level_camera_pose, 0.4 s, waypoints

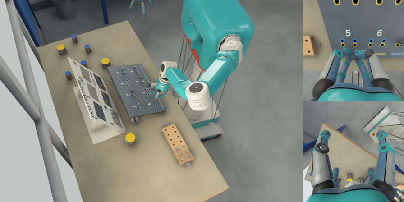R -65 1087 1428, 0 100 0, 26 0 -97, 126, tips 0 -73 123, 72 0 123, 0 72 123, -72 0 123. L 35 1200 810, -26 96 -12, -91 -20 36, 6, tips 0 9 123, 10 0 123, 0 -10 123, -10 0 122. Base. Camera 1303, 0 84 54, 100 0 0
R484772607500600500526500403126t500500500i500500500m500500500r500500500 L509800452474596488409480536006t500500500i500500500m500500500r500500500 B500500500

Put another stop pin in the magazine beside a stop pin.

L499801470469594486410475537000t500484490i478500485m500525482r522500485
